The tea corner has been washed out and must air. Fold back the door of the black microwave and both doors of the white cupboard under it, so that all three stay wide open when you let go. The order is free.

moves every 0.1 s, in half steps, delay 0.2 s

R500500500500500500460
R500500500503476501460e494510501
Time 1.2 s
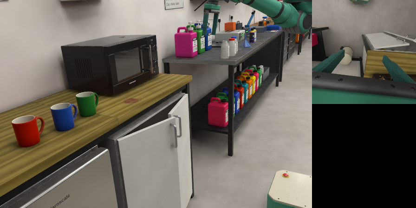C520 R577550685485599498444490418128e592490590

R500500500510436502460e492514502
R500500500514410502460e504492498
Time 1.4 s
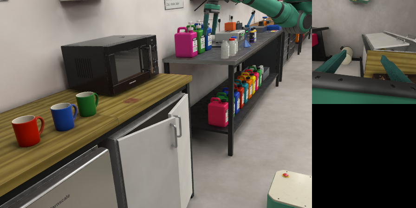C520 R577550685485599497446490417101e592490590

R500500500515398503467e519466497
R500500500515394503500e524456499
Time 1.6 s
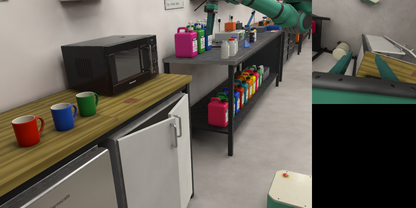C520 R577550685485599498472494404062e591492590

R500500500515396503500e515472499
R500498500514398502500e487522502
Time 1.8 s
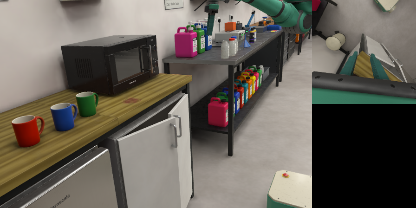C520 R577550685485599498511499401043e593488590

R501498502516400501500e485528501
R492506497518418504500e497518486
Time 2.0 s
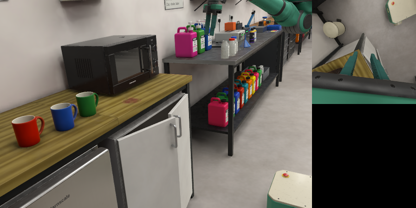C520 R577550685485599497549505413043e595485590

R479510490522454507500e501542457
R465518484527480509500e500572433
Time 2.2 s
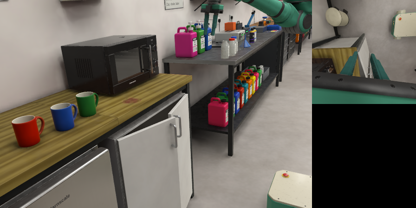C520 R577550685485599498576510436043e593488590

R461520480530488511500
R458520479532488511500
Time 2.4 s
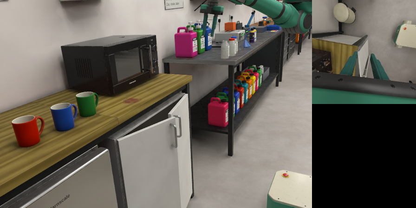C520 R574551683482598505584518448043e593492586

R458520474533486508500
R455522473532486506500
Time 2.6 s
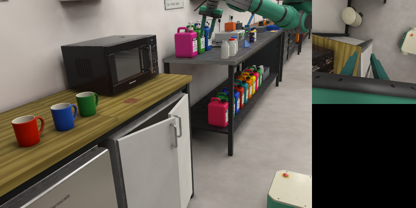C520 R570554681477596515585527455043e594500577

R454522472531484504500
R453524470531484500500e537582436
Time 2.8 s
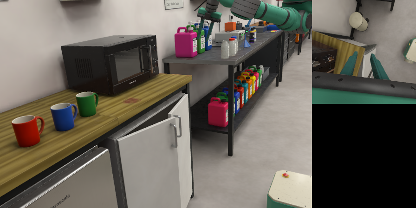C520 R565556678474593526586535463043e597509568

R452524468530482498500e540582442
R450524467530480498500e540584451
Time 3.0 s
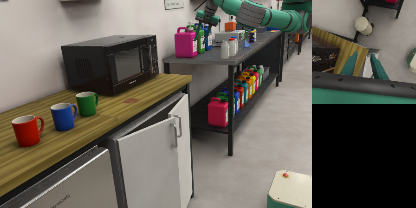C520 R560558675471589535588539473043e600518561

R449522465529480496500e539582458
R447522462528478493500e537576468
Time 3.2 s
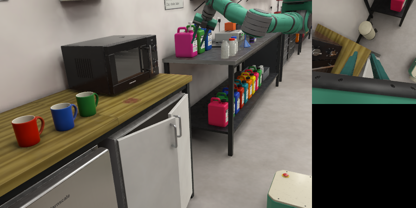C520 R554561672469585543590541484043e605527554

R444524461525476492500e532570475
R443522459525476492500e530562480
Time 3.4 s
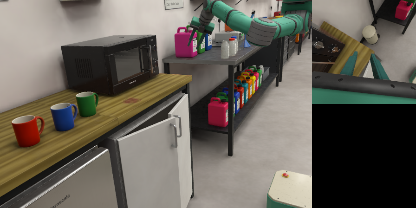C520 R548564668468580550592540495043e609536550

R440522461522476491500
R435520466520474487500
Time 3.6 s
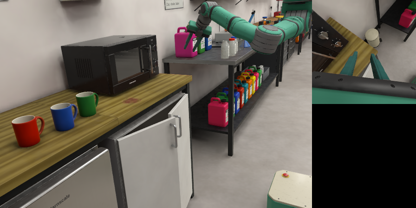C520 R542566663465576554593536508043e613544547

R432518467520472487500
R427518467516472487500
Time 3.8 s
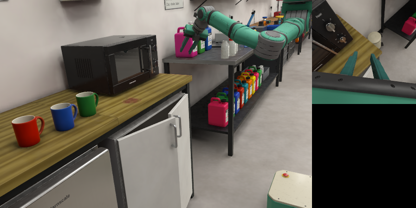C520 R536569659464573558593531519043e615550545

R424516469516472487500e490514512
R420516475514470488500
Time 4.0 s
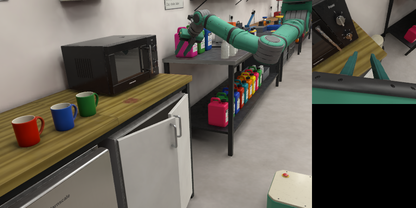C520 R528571655461571559592524531043e616555546

R416516480512468487500
R410518490511468486500
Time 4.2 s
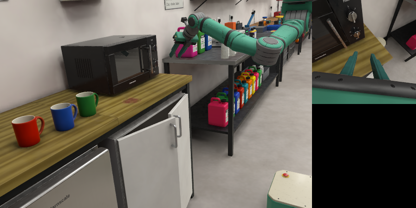C520 R519573652459569559589517542043e615556547

R407518498511468486500e456492538
R410518512508470489500e451486545
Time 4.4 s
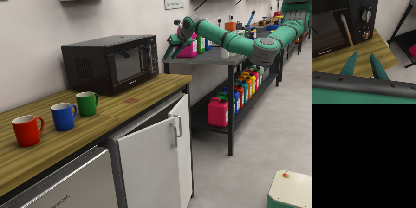C520 R510575651456569557584510553043e612557550

R421518534505476493500e448488553
R434518547502484495500e450490557
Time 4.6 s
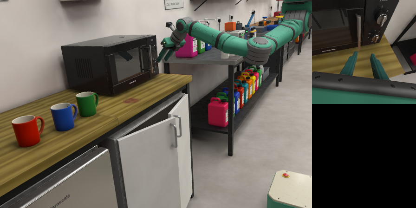C520 R499577651453570554578503562043e607557554

R448514549e458492550
R464508539
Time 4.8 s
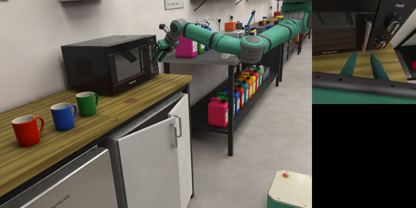C520 R491579655452570552573500568043e602555560

R478504523
R488502520
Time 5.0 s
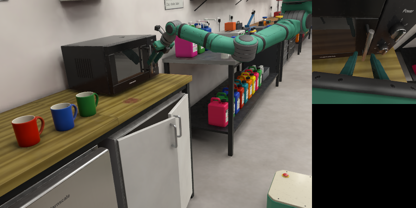C520 R486581660451571551572499570043e596554566

R495500512
hold
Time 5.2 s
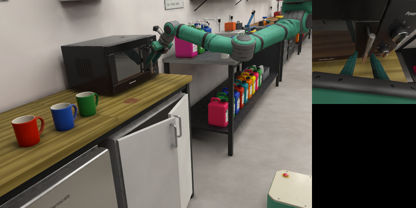C520 R484581661451571551572500570043e595554569

hold
R500500500
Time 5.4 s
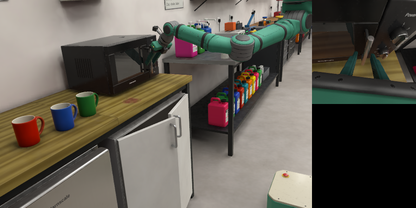C520 R484581663451571551572500570043e594554570

R500500500500500500460
R499500498500500500460
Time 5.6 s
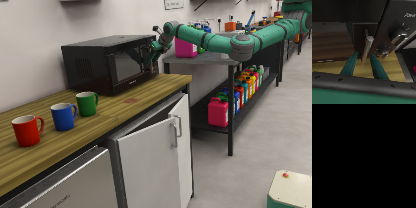C520 R484581663451571551572500569043e594554570

R499500498500500500468
hold
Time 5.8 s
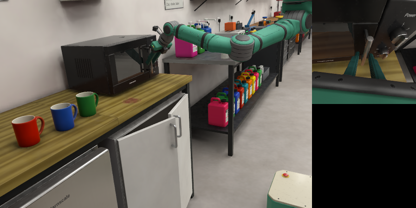C520 R484581663451571551572500569016e594554570

R500500496
R505500493
R515500486501498502500
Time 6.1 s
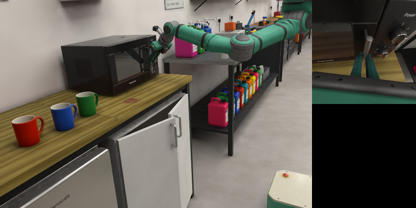C520 R484581663451571551572500569011e594554570

R526500476
R537500463e531506460
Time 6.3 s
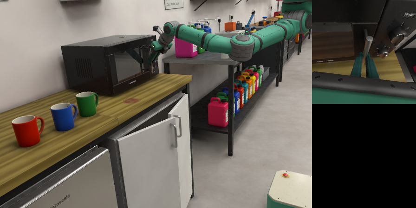C520 R484581663451570551572500569011e594554570

R543500456500500500500e537506454
R550500443e547510447
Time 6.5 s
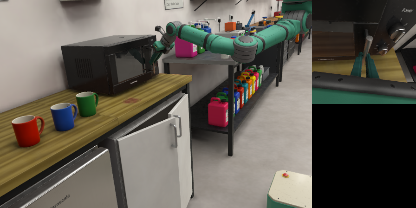C520 R487581660450570551572500570012e596556567

R557500431e558514441
R557500422500500500500e563516439
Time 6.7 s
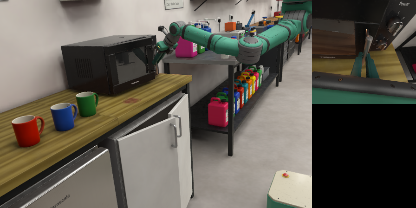C520 R493581655451570552572500569012e600556562

R555500414e567516441
R549500408500502500500e568514445
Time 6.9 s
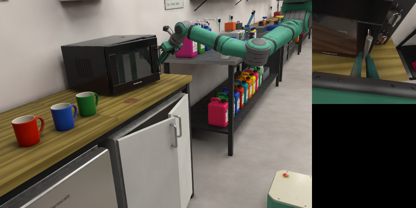C520 R499581647451570552572500569012e606558555

R542500402500502500500e568514452
R534500400500502500500e562512459
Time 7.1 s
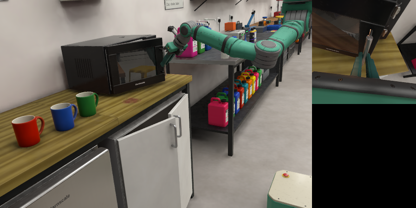C520 R505581637451570552573500568012e614560549

R526500397500502500500e558508464
R520500398
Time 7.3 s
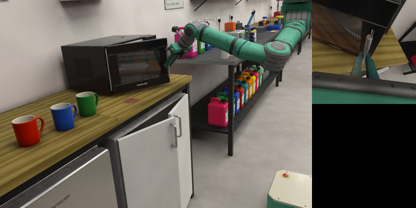C520 R509581627452569554575500567012e621562544

R512500395499500498500
R504500393
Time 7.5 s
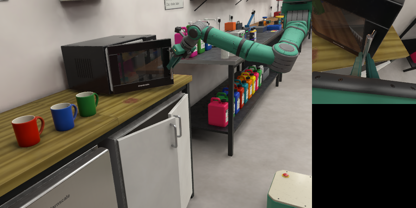C520 R513581616453569555576500565012e628563540

R497500392500500500500e524494486
R488500392e514488488
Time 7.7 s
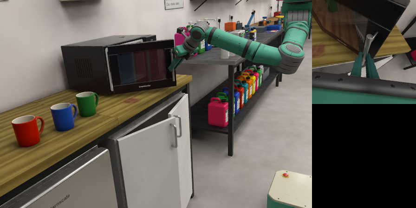C520 R514581605454569555577500564012e633564537

R480500394500498500500e502486495
R472500396e491482500
